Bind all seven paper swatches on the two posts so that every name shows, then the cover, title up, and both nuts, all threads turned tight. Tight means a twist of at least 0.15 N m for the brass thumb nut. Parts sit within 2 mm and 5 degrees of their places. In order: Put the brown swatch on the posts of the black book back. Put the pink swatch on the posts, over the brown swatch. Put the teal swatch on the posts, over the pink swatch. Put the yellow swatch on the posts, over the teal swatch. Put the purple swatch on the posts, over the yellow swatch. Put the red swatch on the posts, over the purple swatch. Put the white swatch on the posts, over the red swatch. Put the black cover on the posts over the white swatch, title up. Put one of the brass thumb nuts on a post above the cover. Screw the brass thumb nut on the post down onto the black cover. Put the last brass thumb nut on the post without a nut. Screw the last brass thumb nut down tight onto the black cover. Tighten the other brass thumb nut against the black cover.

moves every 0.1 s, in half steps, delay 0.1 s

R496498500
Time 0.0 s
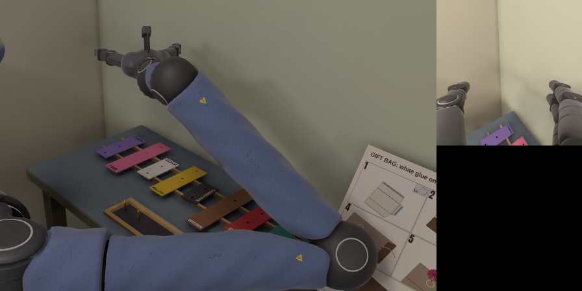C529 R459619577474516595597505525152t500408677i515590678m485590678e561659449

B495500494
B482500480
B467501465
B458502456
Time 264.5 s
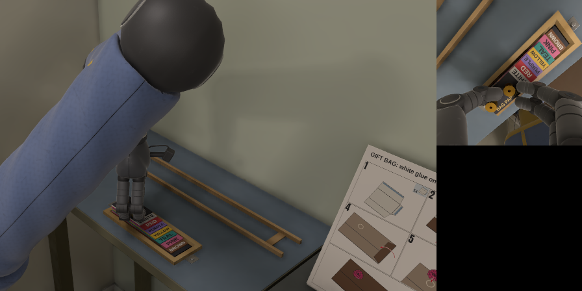C529 R464686513500600500498500400018t500479659i515520660m485519660e490554414

Rt500498500i500495500m500495500
Ri500500499m500495500
Rm500495500
Ri500501500m500495500
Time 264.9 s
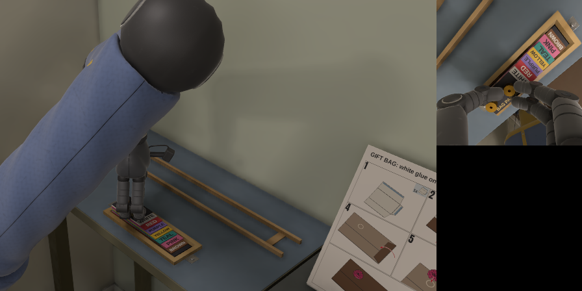C529 R464686513500600500497500400015t500478659i515517660m485513660e490554414

Rm500495500
Rt500503499i500499500m500499499
Rt500508497i500495498m500496497
Rt500507500i500495500m500498500
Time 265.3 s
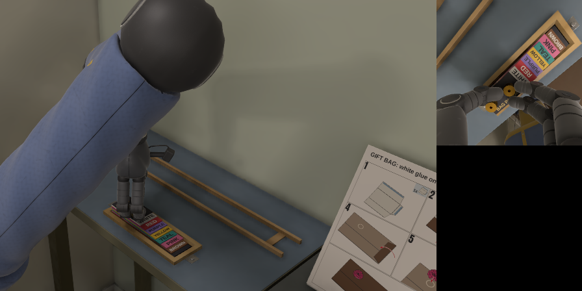C529 R464686513500600500497500400012t500479658i515518660m485509660e490554414

Rt500502500i500499500m500499500
Rt500505497i500495497m500497499
Rt500509494i500491495m500494496
R497498501500506500500t500511494i500490495m500493496
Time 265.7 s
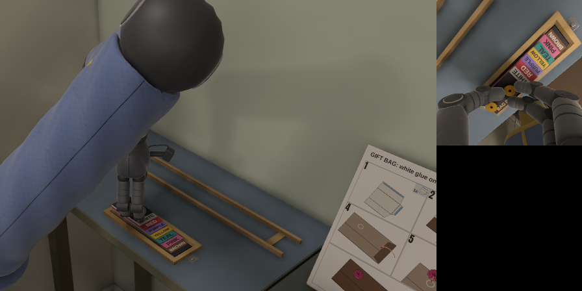C529 R464686513500600500497500400008t500481658i515517660m485506659e490554414

R497498501500522500500t500511494i500488494m500494497
R497498501501534498500t500510496i500489495m500497499
R497500501501538498500t500507497m500500501
R496500501500540500500t500509496m500500501e505506498
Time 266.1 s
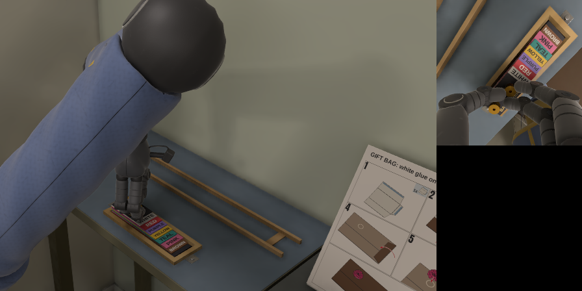C529 R464685514501600500480500402003t500483658i515518661m485500655e490554415

R496500501502540501500t500509495i500487494m500499500
R496500501502540501500t500510495
R496500501500540500500e508506501
R497502501500536500500i500487493
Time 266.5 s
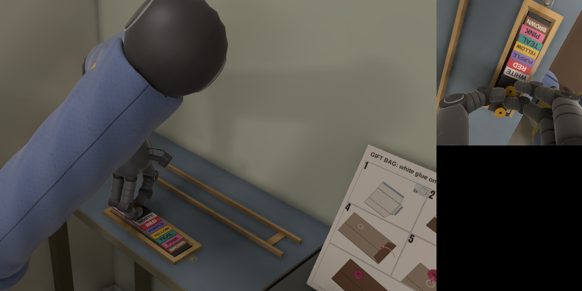C529 R464685514500600500454500411003t500483658i515518661m485500656e491555414

R496502501500526500500
R496500501500518500500
R496500501500516500500
R496502501500514500500
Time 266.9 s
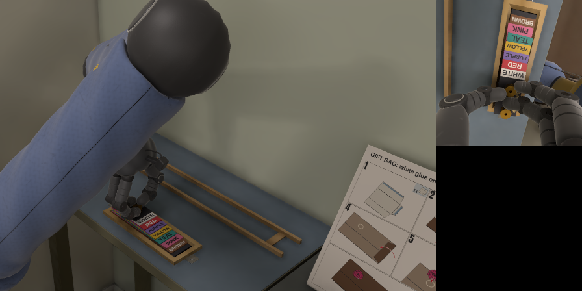C529 R464685514500600500439500421003t500483658i515518661m485500655e492555415

R496502501500514500500
R496500501500514500500e503502499
R496500501500514500500
R496500501500514500500
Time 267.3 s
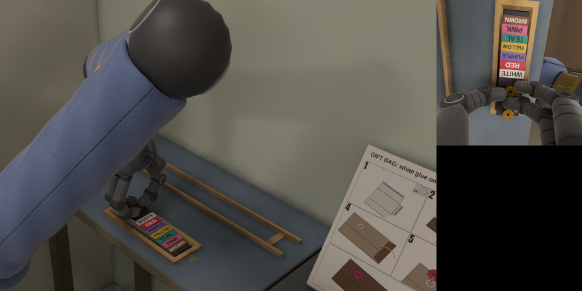C529 R464685514501600500432500427003t500483658i515518661m485500655e491555415

R496500501502514501500
R494500500502514501500
R494500500500514500500
R495500502500514500500
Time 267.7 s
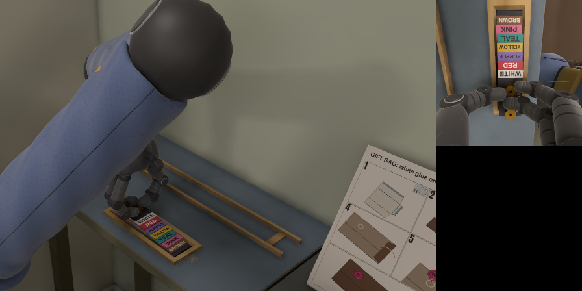C529 R464685514500600500425500434003t500483658i515518661m485500655e492556414

R495502502500514500500
R495500502500514500500
R495500502500516500500e502500501
R493500502500516500500
